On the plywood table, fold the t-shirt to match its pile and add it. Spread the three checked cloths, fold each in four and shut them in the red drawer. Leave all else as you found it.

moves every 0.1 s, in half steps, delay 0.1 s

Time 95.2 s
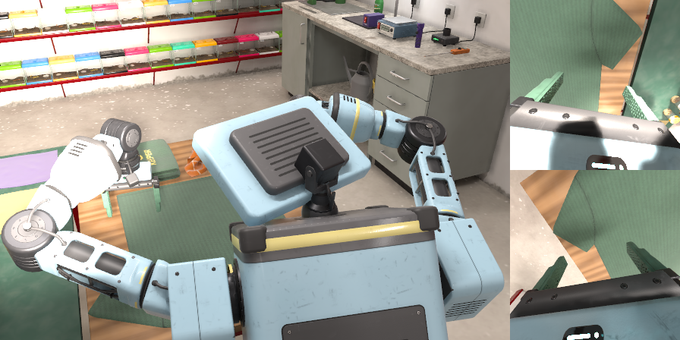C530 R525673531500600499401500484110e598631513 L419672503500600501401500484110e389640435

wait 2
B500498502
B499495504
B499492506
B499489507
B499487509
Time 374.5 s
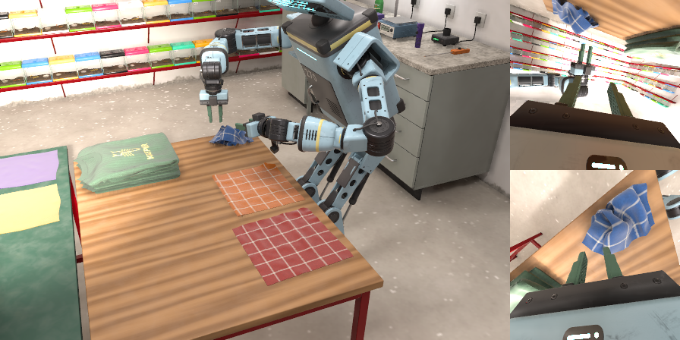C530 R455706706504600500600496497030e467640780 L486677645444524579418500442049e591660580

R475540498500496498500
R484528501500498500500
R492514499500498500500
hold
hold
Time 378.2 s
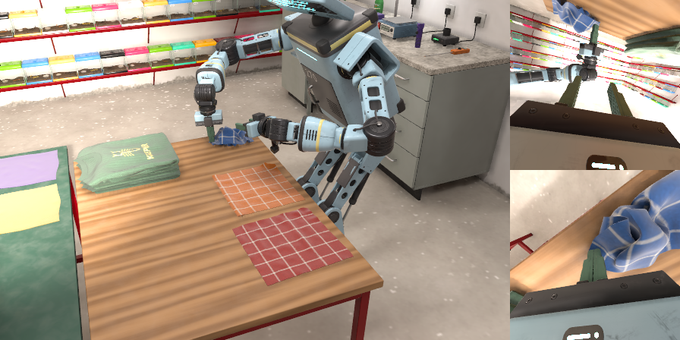C530 R452726705508600500600492501000e469650777 L486676645444524579418500442049e591660580

R506508501
hold
hold
hold
R504496501500498502500
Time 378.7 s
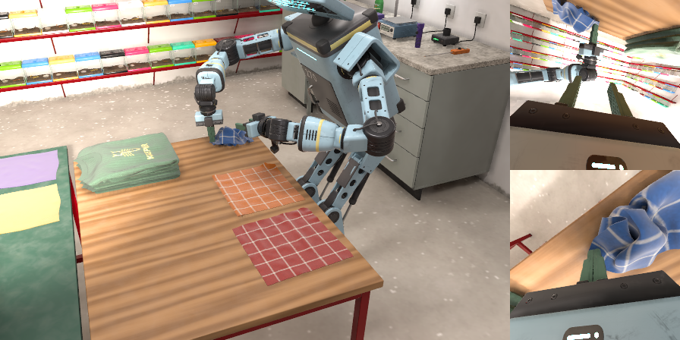C530 R453726705508600500600492500000e469650777 L486676645444524579418500442049e591660580

R507482503
R504466501501498504500
R504456499501498506500
R506454499499498508500
R504454501499498508500
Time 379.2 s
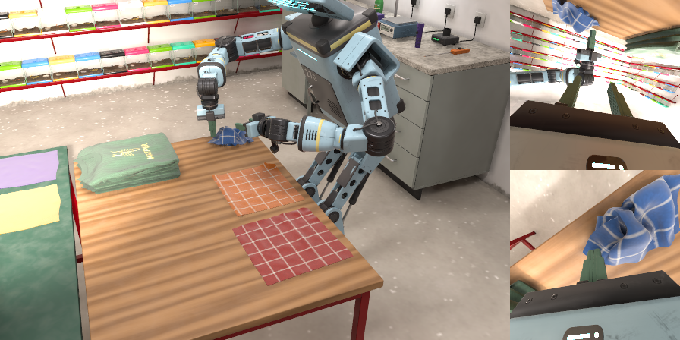C530 R454717705503600500600497502000e468646779 L486676645444524579418500442049e591660580

R504462501501496506500e497472505
R504470499501498504500
R502484500
R500494500500500500500
hold
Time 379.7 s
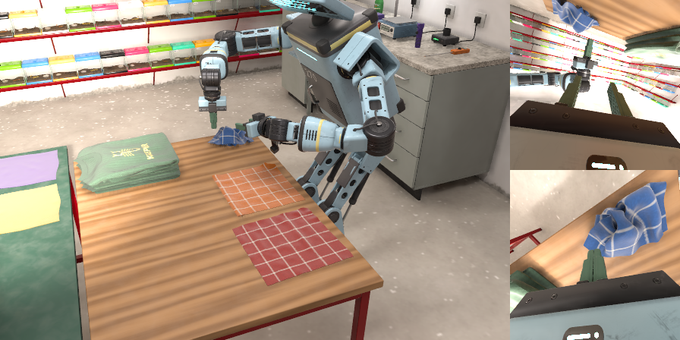C530 R455710706500600500600500504000e467641781 L486676645444524579418500442049e591660580

hold
R496506499500500498507
R492510499499500496510
R488514498501502494500
R483518497500502490508
R483522497500502490500
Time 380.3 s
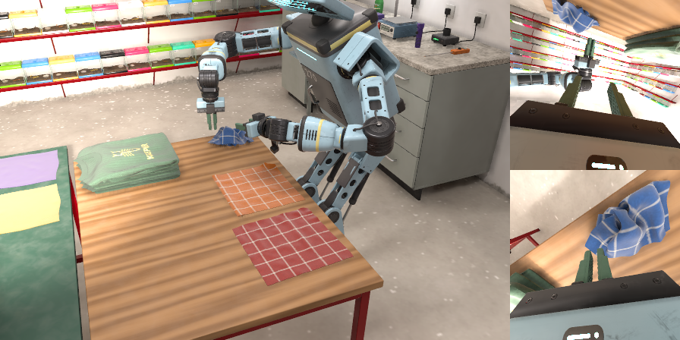C530 R453712705503600500600497503010e467643779 L486676645444524579418500442049e591660580

R486524498500502490507
R488526500500502490500
R492526499500502490504
R498526498501502492500
R498526498499502494500
